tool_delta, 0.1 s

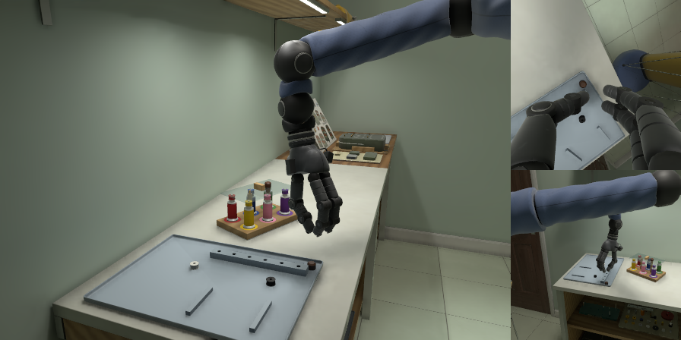R 131 334 780, 16 96 -23, 53 -28 -80, 22, tips 0 -23 177, 15 21 178, -15 21 178. Base. Camera 450, 0 26 97, 100 1 0

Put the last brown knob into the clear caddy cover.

R497507515497498504499t500500501i500500500m500500500 B500500500
